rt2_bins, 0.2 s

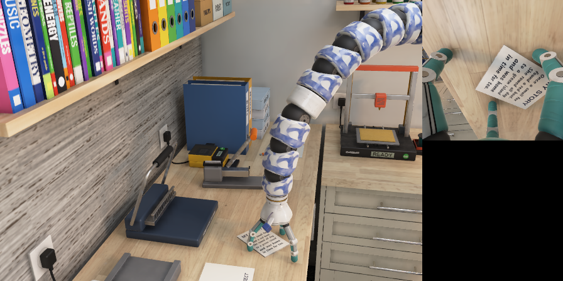R 704 74 16, 0 0 -100, 78 -63 0, 133, tips 0 -75 147, 64 37 146, -65 37 147. Camera 579 1130 786, 26 -89 -38, -96 -27 -4

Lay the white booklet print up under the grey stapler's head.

0 128 128 128 128 128 128 33 128 128 128 119 122 129 136 123 129
